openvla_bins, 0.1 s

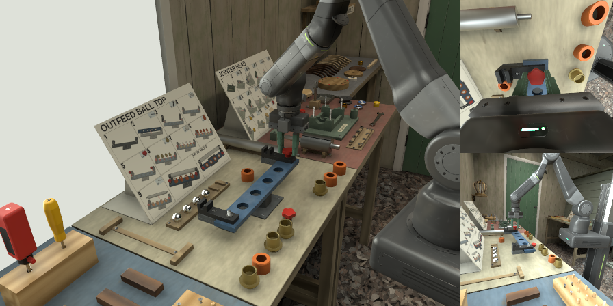R 179 -9 1209, 5 90 44, 87 18 -46, 33. Base. Camera 633, -4 -90 -44

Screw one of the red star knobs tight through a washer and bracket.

128 128 128 130 165 145 54 128 128 128
